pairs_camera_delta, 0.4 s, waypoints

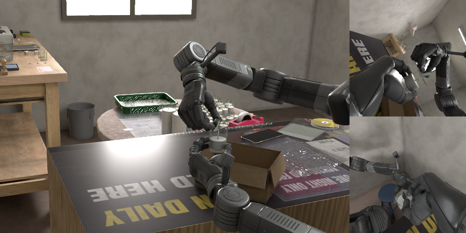R 98 34 1174, 50 86 -4, -50 25 -83, 1, tips 18 34 107, 19 57 108, 7 44 71, -10 41 62, -21 39 57. L 101 71 1175, 41 -46 79, 91 16 -39, 37, tips 16 -20 124, 24 -72 125, 6 -71 125, -10 -43 56, -22 -42 51. Camera 618, 3 -95 -31

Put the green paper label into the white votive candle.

R: position x=-1 y=+0 z=+0 rotation rx=+0.1 ry=+0.0 rz=+0.0 grip=+2 thumb thumb_x=+0 thumb_y=-2 thumb_z=+0 index index_x=+0 index_y=+1 index_z=+0 middle middle_x=+0 middle_y=+0 middle_z=+1 ring ring_x=+0 ring_y=+0 ring_z=+0 little little_x=+0 little_y=+0 little_z=+0 | L: position x=+0 y=+0 z=+0 grip=-15 thumb thumb_x=+1 thumb_y=-15 thumb_z=-3 index index_x=-1 index_y=+8 index_z=-2 middle middle_x=+0 middle_y=+7 middle_z=-2 ring ring_x=+0 ring_y=+0 ring_z=+0 little little_x=+0 little_y=+0 little_z=+0
